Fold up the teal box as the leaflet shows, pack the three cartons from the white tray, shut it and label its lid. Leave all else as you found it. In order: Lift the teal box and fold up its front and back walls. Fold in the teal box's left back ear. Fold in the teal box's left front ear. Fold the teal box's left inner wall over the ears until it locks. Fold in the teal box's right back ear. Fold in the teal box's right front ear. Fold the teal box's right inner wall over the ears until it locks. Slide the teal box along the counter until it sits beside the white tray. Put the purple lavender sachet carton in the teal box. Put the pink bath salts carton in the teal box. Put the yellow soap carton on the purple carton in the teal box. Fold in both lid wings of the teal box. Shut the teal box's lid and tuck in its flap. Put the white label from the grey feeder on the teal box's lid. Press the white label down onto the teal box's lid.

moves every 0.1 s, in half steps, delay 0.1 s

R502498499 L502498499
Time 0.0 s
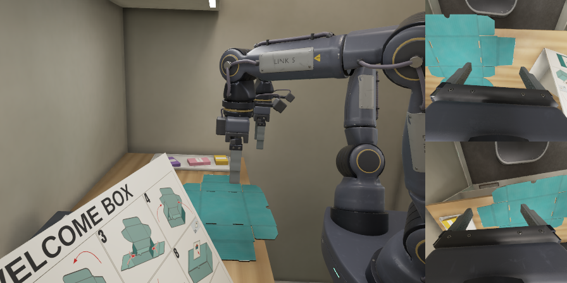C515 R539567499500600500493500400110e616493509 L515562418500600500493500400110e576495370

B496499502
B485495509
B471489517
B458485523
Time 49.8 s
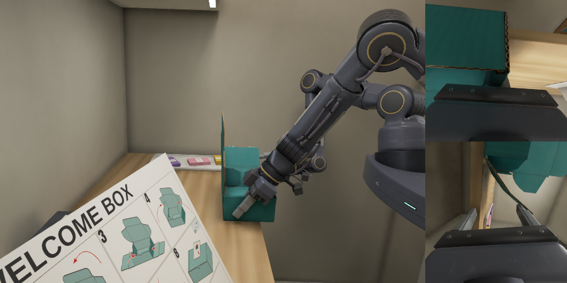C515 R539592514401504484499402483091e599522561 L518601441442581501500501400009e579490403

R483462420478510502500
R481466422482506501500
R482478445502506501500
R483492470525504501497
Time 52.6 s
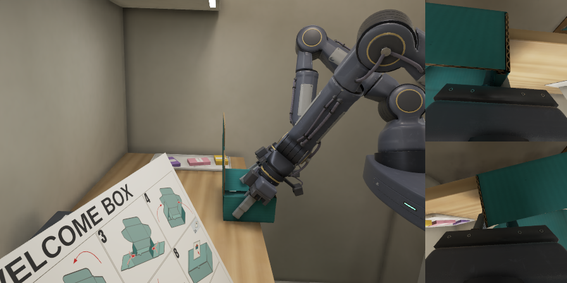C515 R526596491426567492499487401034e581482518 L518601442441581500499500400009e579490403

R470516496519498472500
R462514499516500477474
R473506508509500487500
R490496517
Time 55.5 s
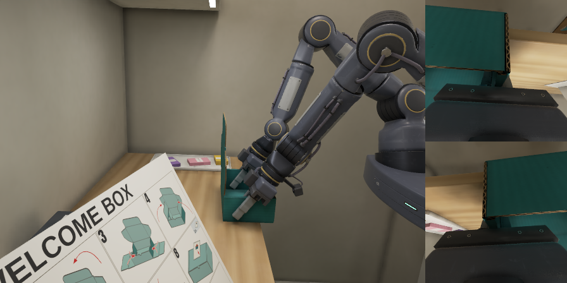C515 R519602494443582500500500400014e578480504 L518601441441581500499500400014e579490403

R502494499 L502522499
L502508499
R500498500500500500497 L501494498
L500490500
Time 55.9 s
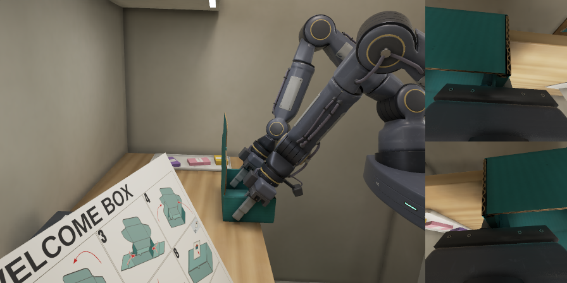C515 R519601494442581500499500400010e578480505 L519602441443582501499500400014e579490403

L500492500
hold
L501498498501500502497
hold
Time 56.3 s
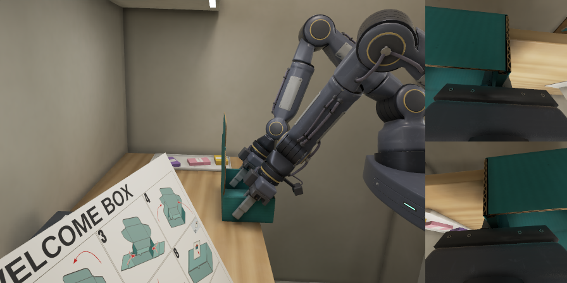C515 R519601494442581500499500400009e579480505 L518601442442581501499500400014e580490403

hold
L502498499
L502498501500500500497
hold
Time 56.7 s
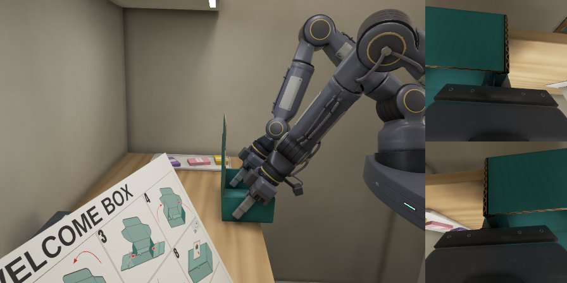C515 R519601494442581500499500400009e579480505 L518601441441581501499500400010e580490403

hold
hold
B503498500
B512492500
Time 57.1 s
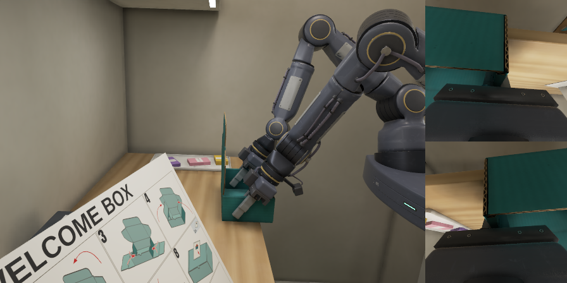C515 R519601494442581501499500400009e578480505 L518600441441581501499500400009e579490403

B523484500
R496502499500500500500 L497502503 B535476500
B542471500
B547468500
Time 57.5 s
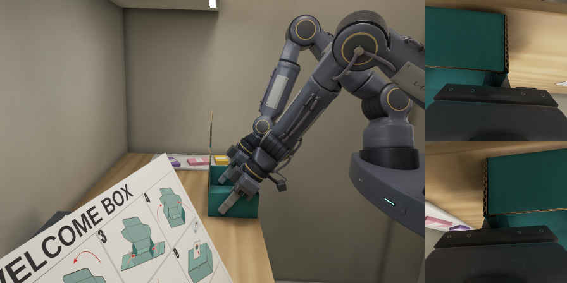C515 R504601502442581501499500400009e563480513 L503601450441581501499500400009e564490412

B547467500
B545469500
B538474500
B528481500
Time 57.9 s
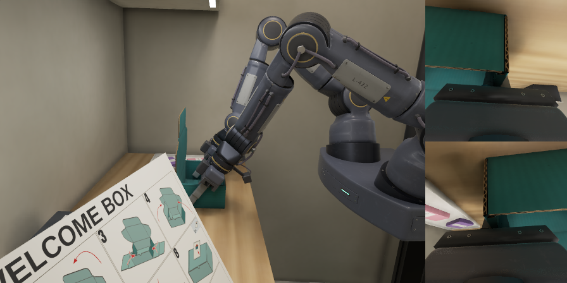C515 R483601514442581501499500400009e544479525 L483601462441581500499500400009e545489423

B516489500
hold
hold
hold
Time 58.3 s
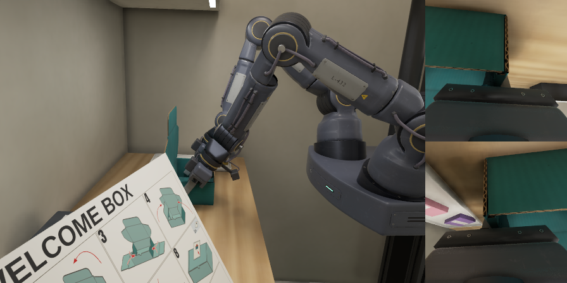C515 R480600516441581501499500400009e539479527 L479600464441581500499500400009e541489426

hold
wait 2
L502498501
hold
hold
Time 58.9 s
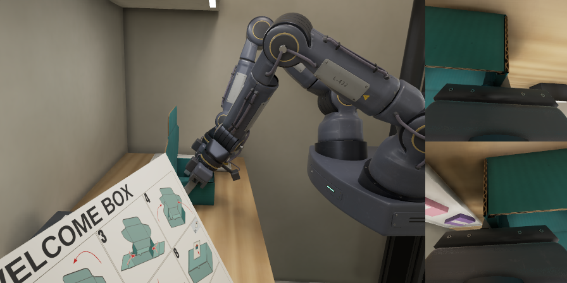C515 R480601517442581501499500400009e539480527 L479601464441581500499500400009e540490426

R486498481 L487498485
R470496463 L470496467
R464496456 L464496461
R468496461 L469496465
